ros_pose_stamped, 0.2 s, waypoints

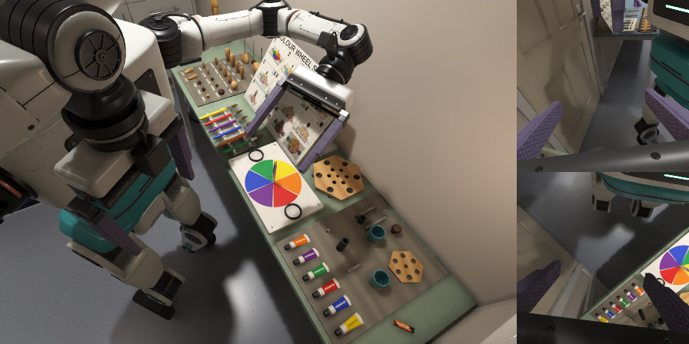R 288 -101 413, 0 0 -100, 0 100 0, 128. L 391 120 367, -27 -84 -47, -95 31 0, 128. Base. Camera 498 -225 787, -22 53 -82, 91 41 2
right_pose: {position: {x: 0.2880, y: -0.1013, z: 0.4132}, orientation: {x: 0.000, y: 1.000, z: 0.000, w: 0.000}}
right_gripper: {position: 0.1280}
left_pose: {position: {x: 0.3910, y: 0.1196, z: 0.3671}, orientation: {x: 0.504, y: -0.692, z: 0.304, w: 0.418}}
left_gripper: {position: 0.1280}
base: {forward: 0.0000, left: 0.0000, turn_left: 0.000}

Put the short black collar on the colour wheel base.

right_pose: {position: {x: 0.2875, y: -0.1013, z: 0.4133}, orientation: {x: 0.000, y: 1.000, z: 0.000, w: 0.000}}
left_pose: {position: {x: 0.3909, y: 0.1198, z: 0.3672}, orientation: {x: 0.504, y: -0.692, z: 0.305, w: 0.418}}
base: {forward: 0.0448, left: 0.0000, turn_left: 0.000}
